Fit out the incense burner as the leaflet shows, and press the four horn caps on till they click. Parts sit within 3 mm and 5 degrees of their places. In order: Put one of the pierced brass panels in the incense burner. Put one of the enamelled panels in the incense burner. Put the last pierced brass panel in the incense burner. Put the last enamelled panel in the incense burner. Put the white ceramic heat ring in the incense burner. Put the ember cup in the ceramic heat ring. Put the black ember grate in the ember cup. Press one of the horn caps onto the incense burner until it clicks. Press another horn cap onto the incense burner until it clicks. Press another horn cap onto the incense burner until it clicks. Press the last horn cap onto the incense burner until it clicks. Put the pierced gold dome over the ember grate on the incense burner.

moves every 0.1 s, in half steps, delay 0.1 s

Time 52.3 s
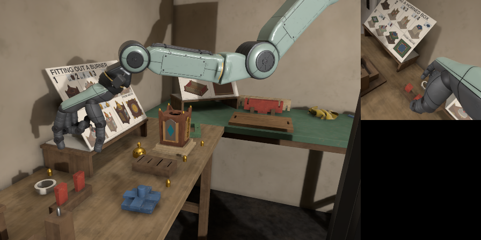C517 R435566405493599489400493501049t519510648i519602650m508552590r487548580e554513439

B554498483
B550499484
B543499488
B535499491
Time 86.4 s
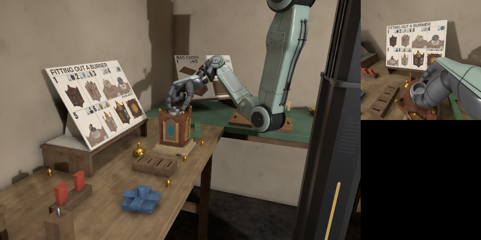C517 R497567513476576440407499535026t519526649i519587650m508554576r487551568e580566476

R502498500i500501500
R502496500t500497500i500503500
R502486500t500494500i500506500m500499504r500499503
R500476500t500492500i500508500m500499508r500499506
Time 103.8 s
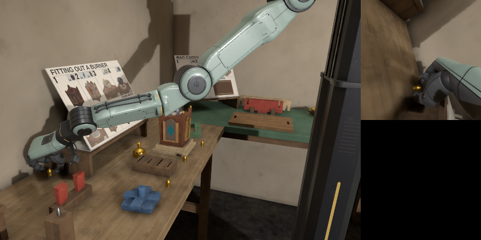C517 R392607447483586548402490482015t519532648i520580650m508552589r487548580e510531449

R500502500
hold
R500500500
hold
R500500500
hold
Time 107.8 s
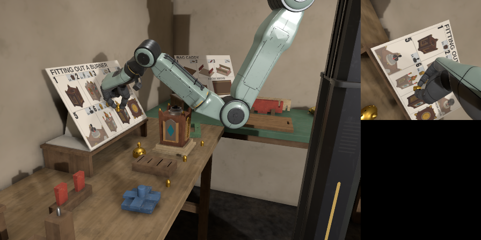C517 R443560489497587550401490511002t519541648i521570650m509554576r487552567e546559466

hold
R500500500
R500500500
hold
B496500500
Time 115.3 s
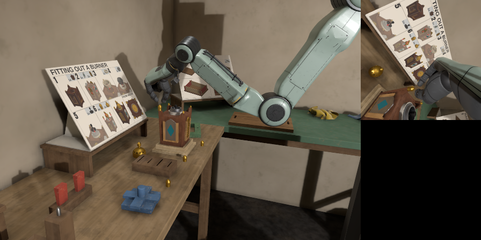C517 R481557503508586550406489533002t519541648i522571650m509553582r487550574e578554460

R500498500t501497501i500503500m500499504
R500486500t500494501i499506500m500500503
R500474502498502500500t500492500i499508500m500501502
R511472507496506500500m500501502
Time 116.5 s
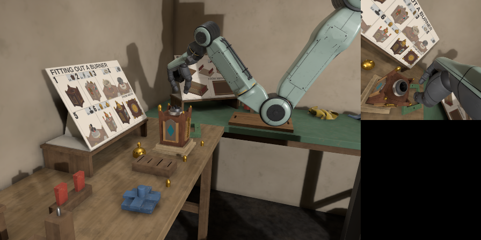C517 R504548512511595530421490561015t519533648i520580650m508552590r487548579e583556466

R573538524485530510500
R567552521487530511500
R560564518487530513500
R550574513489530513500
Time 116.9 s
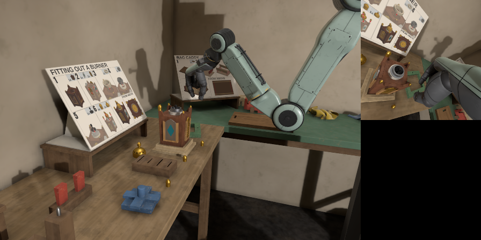C517 R520557517507598517438491578015t519533648i520580650m508552590r487548579e596561466

R539580508490530515500
R528582503492528517500
R522584502492528517500
R516584500494528517500
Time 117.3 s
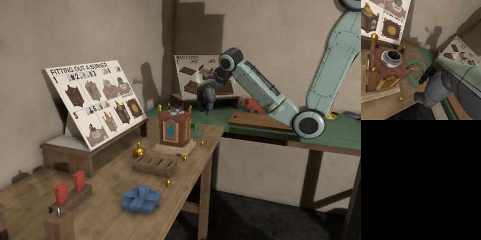C517 R529574519498600507458493591015t519533648i520580650m508552590r487548579e612565461

R510582501496528517500
R506576503496524515500
R502564504497520512500
R502544502499516510500
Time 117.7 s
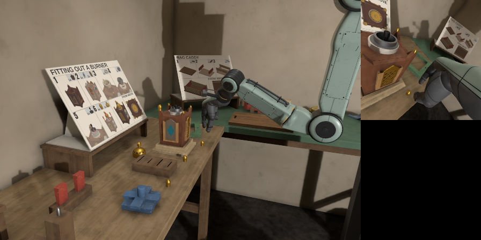C517 R531592519487599504479494597015t519533648i520580650m508552590r487548579e623566457

R502528500499510508500
R500514500
R498506500
hold
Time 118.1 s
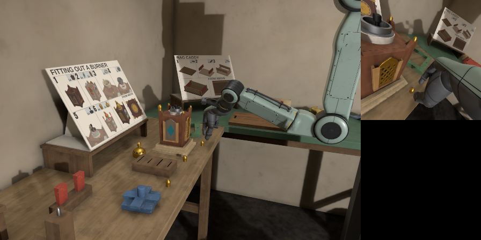C517 R531599520481598504487494599015t519533648i520580650m508552590r487548579e626566456

hold
R502500500500502500500
hold
R500500500
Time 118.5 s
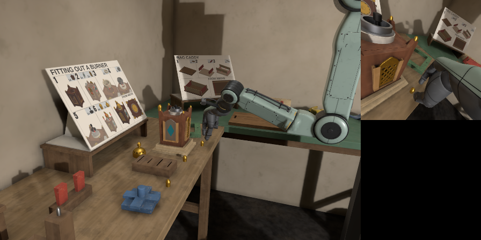C517 R531600520481598504488494599015t519533648i520580650m508552590r487548579e626566456

hold
R498500500
R494510503
R490520503
R490524505
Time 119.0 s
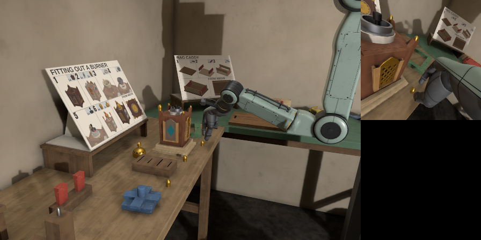C517 R530601520482598504488494599015t519533648i520580650m508552590r487548579e625566456

R490524503
R494522501
R498518500
R500512500
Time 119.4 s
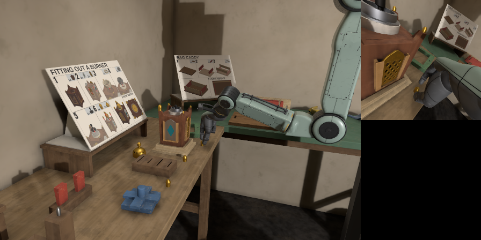C517 R528606520482598504488494599015t519533648i520580650m508552590r487548579e624566456

R500506500
hold
R500502500
hold
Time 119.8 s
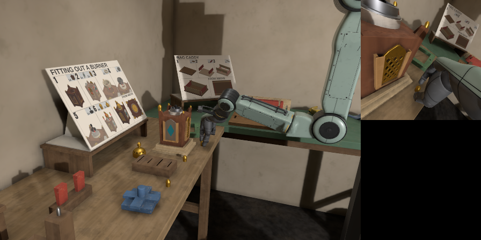C517 R528608520482598504488494599015t519533648i520580650m508552590r487548579e624566456

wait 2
Rt500503500i500497500
Rt500505500i500495500
hold
Rt500504500i500495500
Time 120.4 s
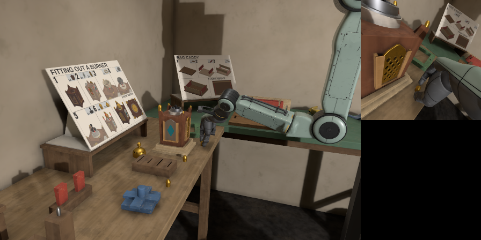C517 R528608520482598504488494599011t519535648i520578650m508552590r487548579e625566456

Rt500503500i500495500
Rt500503500i500495500
Rt500503500i500495500
Rt500499500i500498499
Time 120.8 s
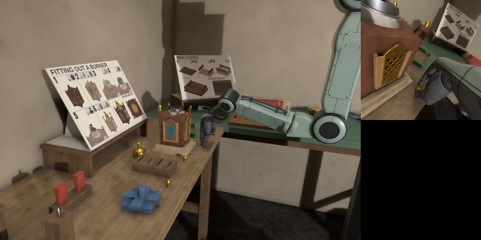C517 R528608520482598504488494599004t519539648i521572650m508552590r487548579e625566456

Rt501505499i501493498m500500499r500500499
Rt501511497i502488496m500499496r500500496
Rt502515495i502486495
Rm500500496r500500496
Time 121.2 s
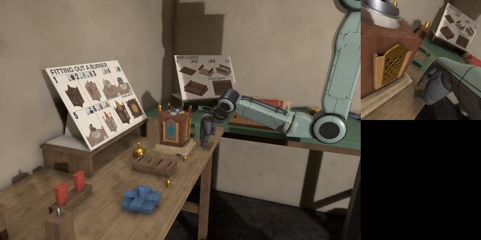C517 R528608520482598504488494599003t519539649i521570650m508552588r487548578e625566456

R500492500500498500500t502515495i503486495m500500496r500500497
R502476500500496500500m500500496r500500497
R501454508500492500500m500500496r500501497
R498432518500484500500t502515496m500500496r500501497
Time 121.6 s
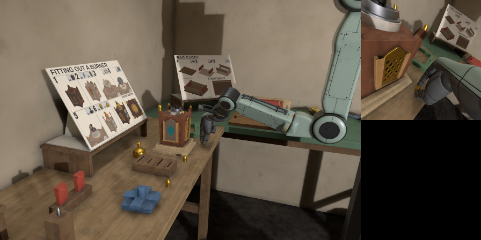C517 R528606520481598504486494599001t519540648i522569650m508552583r487548573e625566456

R491418525500476500500
R485414526500472500500i501486495m500500497r500501497
R477410527500470500500
R471408527500470500500m500501498r500501498
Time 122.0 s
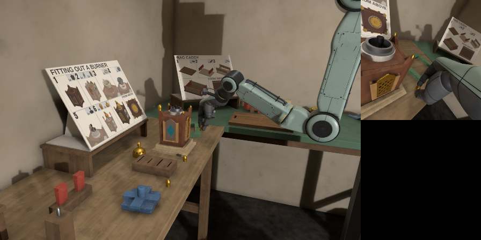C517 R526589525481598501470493595001t519540648i522569650m508552579r487549570e620566459

R463412526500470500500
R454418523500470500500t502513496i502489496m500502498r500502499
R445424516500470500500t502511497i501490497
R434432507500470500500t502506499i501495499
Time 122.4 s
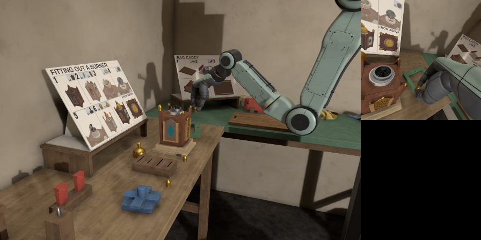C517 R518569531481598497449493586002t519540648i522569650m508553576r487551568e606563469

R424446500500470500500
R415462495498472500500t502507498i501493498m500500501
R417478491498474500500t501508498i501492498
R430494487500478502500t501510497i501490497
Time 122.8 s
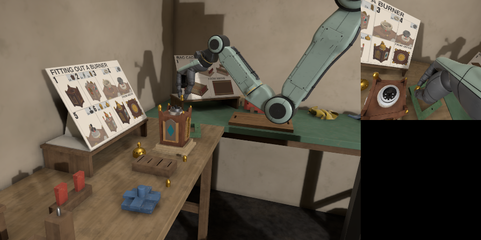C517 R502557531483598492431494572003t520540649i522570650m508554576r487552567e591557479

R452506487500484502500t502511497i502489496
R473510491500490502500t502512496i502487495m500500499
R487508495500494502500t502514495i502486495
R496506498t502515495
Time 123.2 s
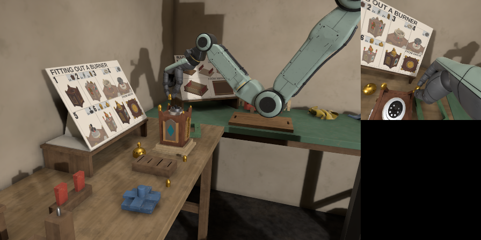C517 R490557528485598490422494562003t520540648i522570650m508554576r487552567e584553482

Rt502513496i502488496
R500502500t501508498i501493498
R500502500t501506499i501494499
R500502498m500500501
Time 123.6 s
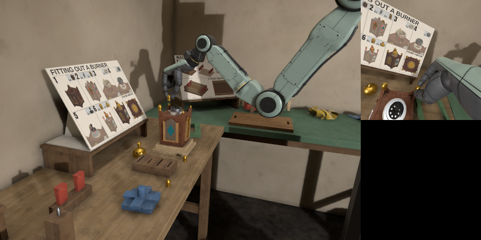C517 R490558528484598490421494561003t520541648i521570650m508554575r487552567e584553482

Rr500499501
Ri501493498
hold
hold
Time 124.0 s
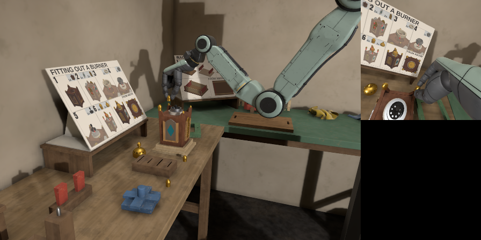C517 R490558528484598490421494561003t520540649i522570651m508554576r487551568e584553482

R500506504t501511497i501490497
R499512506t501514495i502487495
R498510504
R500506500t502515496i503485495r500501499
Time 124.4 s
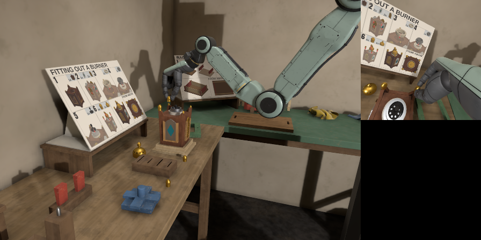C517 R489560529484598490421494561002t520541648i521570650m508554576r487551568e585553482

hold
R500502500m500500499
R500504500
R500508500
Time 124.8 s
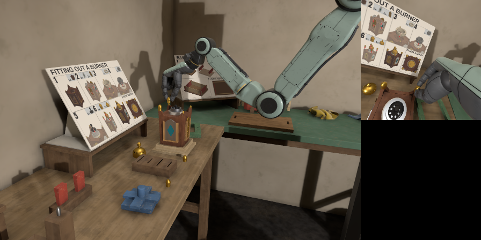C517 R489561529484598490421494561002t519541649i522570651m508554576r487552567e585554482

R498508500
R500508500
R500510500
R498514500
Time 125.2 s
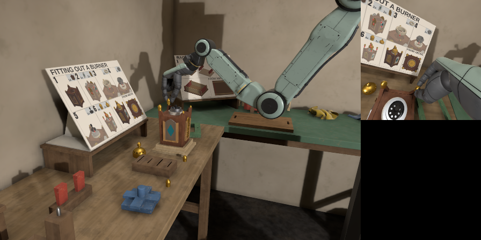C517 R489562529484598490421494561002t519541649i522570651m508554576r487552567e586554481

R500512498
R500514498t503518494i502483494
R500514498t504521493i503480492
R498512498500500500500t504523492i503477491
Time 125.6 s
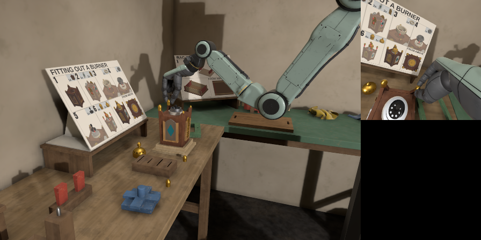C517 R489563529484598490421493561002t519541649i522570651m508554576r487552567e586554481

Rt505526490i504474489
Rt505529488i505471487
R500512498t504523492i504477491
R500510498500500498500t501508498i501492498
R500508500t500499500i500501500
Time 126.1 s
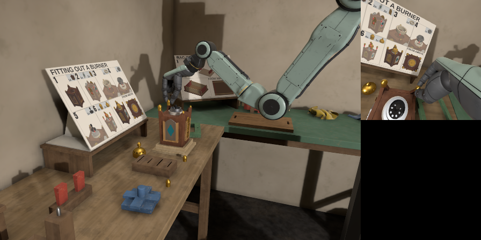C517 R489563529483598490421493561002t519542648i521570651m508554575r487552567e587555480

R498506500t500499500
R498504500t500499500
Ri500500499
R500498500t501500500
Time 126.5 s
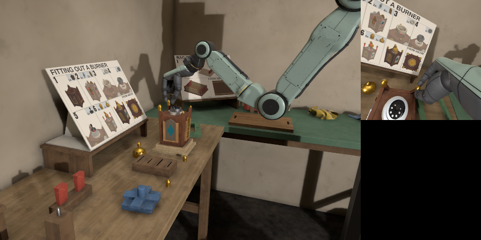C517 R489564529484598490421493561005t518539649i521571651m508554575r487552567e586555481

R500496500
R500494500i500499500
R500490500
R500486500
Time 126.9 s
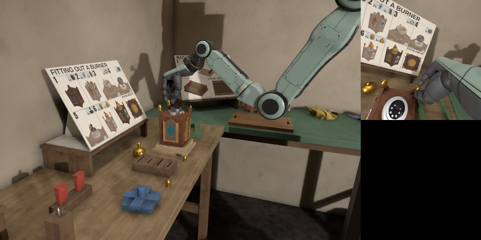C517 R489563529484598490421493561005t519539649i521572650m508554575r487552567e586554481

R500482498
R500480498t500501500i500501500m500499505r500498504
R500482500r500497507
R502486500m500499509r500497508
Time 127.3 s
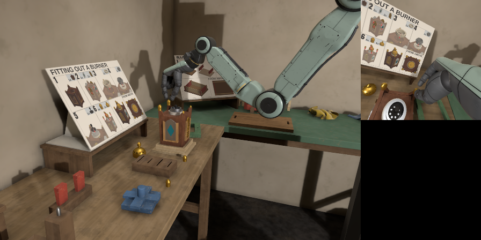C517 R489559528484598490421493561004t519540649i521572650m509553578r487551570e585553481

R502492500m499500506r500499507
Rm499501505r500500505
Rm500500503
Rm500500503r500500502
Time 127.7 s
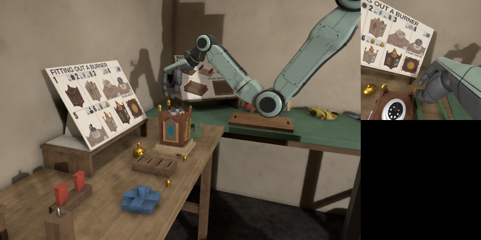C517 R490557528484598490421493561004t519540649i521572650m508553586r487549578e584553482

R500498500t500498500i499502500
R502486500t500495500i499505500m500500502
R504474498t500492500i499507500
R502474484504496498500m500499501
R498482464508490495500
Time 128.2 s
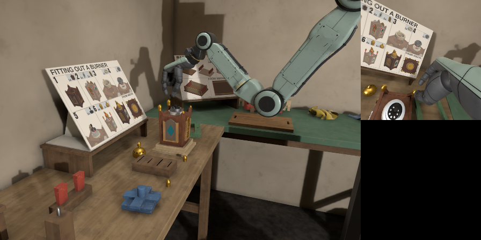C517 R490554528484598490421493561010t519536649i521577650m508553589r487549580e583552483

R499486434513484491500
R502490409517480488500
R505502397521476490500
R509516394523476489500
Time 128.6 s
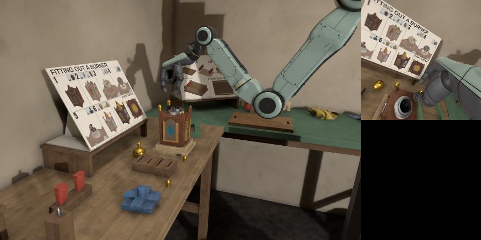C517 R491551513491600500413492549015t519532649i520579650m508552589r487549580e582554474

R513532402521476490500
R517544412521474490500
R523558419523474491500
R528572425523474493500
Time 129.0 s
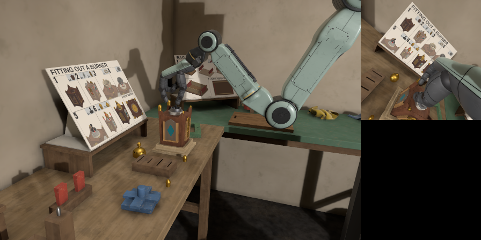C517 R494557495496599515406491533015t519532649i520579650m508552589r487549580e588558465

R534580440524476495500
R539588455522478498500
R541596467514484498500
R538600478506492499500
